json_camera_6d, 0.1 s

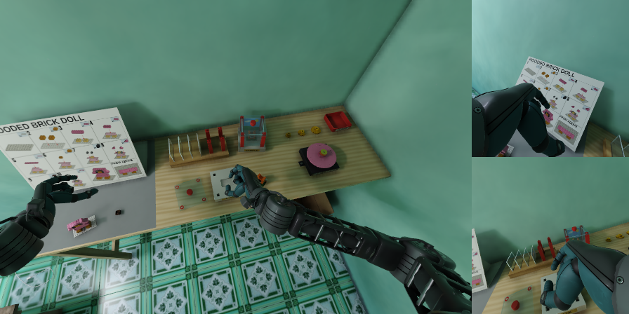R -27 85 640, -73 20 66, 21 -85 49, 13, tips 18 27 106, 18 67 108, 7 43 74, -10 40 66. L -451 81 561, 33 -17 93, 87 44 -23, 47, tips 15 -4 123, 15 -89 124, 6 -44 74, -10 -40 66. Base. Head -13 60. Camera 1517, 0 -50 -87
{"right": {"position": [-0.027, 0.085, 0.640], "rotation": [-0.655, -0.495, -0.571, 0.210, -0.845, 0.491], "gripper": 0.013, "thumb": [0.018, 0.027, 0.106], "index": [0.018, 0.067, 0.108], "middle": [0.007, 0.043, 0.074], "ring": [-0.010, 0.040, 0.066]}, "left": {"position": [-0.451, 0.081, 0.561], "rotation": [0.366, -0.885, -0.289, 0.871, 0.435, -0.229], "gripper": 0.047, "thumb": [0.015, -0.004, 0.123], "index": [0.015, -0.089, 0.124], "middle": [0.006, -0.044, 0.074], "ring": [-0.010, -0.040, 0.066]}, "base": [0.000, 0.000, 0.000], "head": [-0.227, 1.048]}

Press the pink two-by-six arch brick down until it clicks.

{"right": {"position": [-0.028, 0.085, 0.640], "rotation": [-0.655, -0.495, -0.571, 0.210, -0.845, 0.491], "gripper": 0.013, "thumb": [0.018, 0.027, 0.106], "index": [0.018, 0.067, 0.108], "middle": [0.007, 0.043, 0.074], "ring": [-0.010, 0.040, 0.066]}, "left": {"position": [-0.440, 0.071, 0.557], "rotation": [0.307, -0.890, -0.337, 0.888, 0.396, -0.235], "gripper": 0.047, "thumb": [0.015, -0.004, 0.124], "index": [0.015, -0.089, 0.124], "middle": [0.006, -0.044, 0.075], "ring": [-0.010, -0.041, 0.066]}, "base": [0.000, 0.000, 0.000], "head": [-0.226, 1.048]}
